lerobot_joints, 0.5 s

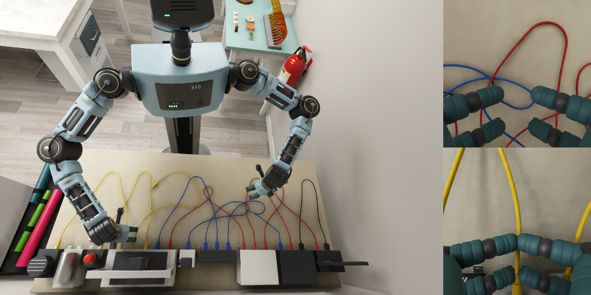R joints 52 50 -69 79 69 -77 -50, 504 -317 23, -1 0 -100, 21 98 0, 0, tips 19 -5 108, 19 6 109, -19 8 109, -19 -8 109. L joints 65 62 -81 105 75 -81 -39, 450 277 102, 0 0 -100, -13 99 0, 22, tips 19 19 109, 19 -19 109, -19 -19 109, -19 19 109. Torso joints 797. Base. Camera 623 -53 984, -42 21 -88, 21 97 13
{"right_j1.pos": 52.1, "right_j2.pos": 50.1, "right_j3.pos": -69.0, "right_j4.pos": 79.4, "right_j5.pos": 68.8, "right_j6.pos": -76.9, "right_j7.pos": -50.5, "right_grip.pos": 0, "right_thumb_x.pos": 18.6, "right_thumb_y.pos": -5.1, "right_thumb_z.pos": 108.5, "right_index_x.pos": 18.6, "right_index_y.pos": 6.4, "right_index_z.pos": 108.7, "right_middle_x.pos": -18.6, "right_middle_y.pos": 8.2, "right_middle_z.pos": 108.8, "right_ring_x.pos": -18.6, "right_ring_y.pos": -8.2, "right_ring_z.pos": 108.7, "left_j1.pos": 65.5, "left_j2.pos": 61.7, "left_j3.pos": -80.5, "left_j4.pos": 105.4, "left_j5.pos": 75.4, "left_j6.pos": -81.2, "left_j7.pos": -38.6, "left_grip.pos": 20, "left_thumb_x.pos": 18.6, "left_thumb_y.pos": 19.3, "left_thumb_z.pos": 109.0, "left_index_x.pos": 18.6, "left_index_y.pos": -19.2, "left_index_z.pos": 109.3, "left_middle_x.pos": -18.6, "left_middle_y.pos": -19.1, "left_middle_z.pos": 109.0, "left_ring_x.pos": -18.6, "left_ring_y.pos": 18.8, "left_ring_z.pos": 109.4, "t1.pos": 797.2, "forward.pos": 0.0, "left.pos": 0.0, "turn_left.pos": 0.0}

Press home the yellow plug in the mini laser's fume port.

{"right_j1.pos": 52.9, "right_j2.pos": 48.2, "right_j3.pos": -68.9, "right_j4.pos": 75.9, "right_j5.pos": 68.9, "right_j6.pos": -77.1, "right_j7.pos": -52.2, "right_grip.pos": 0, "right_thumb_x.pos": 18.6, "right_thumb_y.pos": 3.5, "right_thumb_z.pos": 101.4, "right_index_x.pos": 18.6, "right_index_y.pos": -6.9, "right_index_z.pos": 97.3, "right_middle_x.pos": -18.6, "right_middle_y.pos": -5.6, "right_middle_z.pos": 98.0, "right_ring_x.pos": -18.6, "right_ring_y.pos": 5.5, "right_ring_z.pos": 98.0, "left_j1.pos": 65.5, "left_j2.pos": 61.0, "left_j3.pos": -80.6, "left_j4.pos": 104.3, "left_j5.pos": 75.5, "left_j6.pos": -81.3, "left_j7.pos": -39.0, "left_grip.pos": 20, "left_thumb_x.pos": 18.6, "left_thumb_y.pos": 18.5, "left_thumb_z.pos": 109.1, "left_index_x.pos": 18.6, "left_index_y.pos": -18.8, "left_index_z.pos": 109.0, "left_middle_x.pos": -18.6, "left_middle_y.pos": -18.8, "left_middle_z.pos": 109.3, "left_ring_x.pos": -18.6, "left_ring_y.pos": 18.4, "left_ring_z.pos": 109.3, "t1.pos": 797.2, "forward.pos": 0.0, "left.pos": 0.0, "turn_left.pos": 0.0}
